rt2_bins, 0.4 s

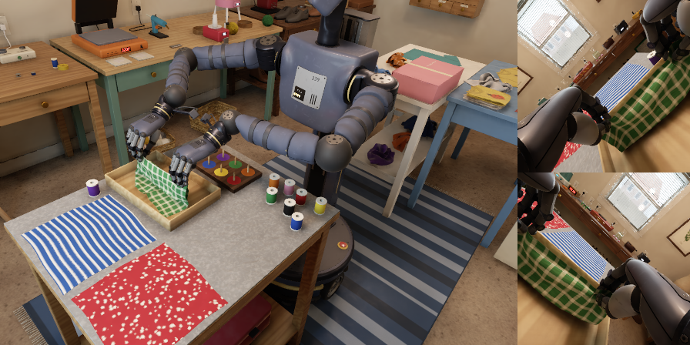R 643 -213 869, 39 4 -92, 89 22 39, 0, tips 16 44 122, 21 58 125, 4 55 124, -13 53 122, -27 54 109. L 627 -40 872, 40 2 -92, -91 16 -39, 0, tips 16 -46 121, 21 -58 125, 4 -56 124, -13 -53 122, -28 -55 109. Base. Camera 1101 669 1525, -61 -53 -59, -69 72 7

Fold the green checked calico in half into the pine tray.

0 134 128 142 127 134 128 255 128 128 128 128 128 128 128 128 128 128 128 128 128 128 128 134 128 142 128 135 128 255 128 128 128 128 128 128 128 128 128 128 128 128 128 128 128 128 128 128
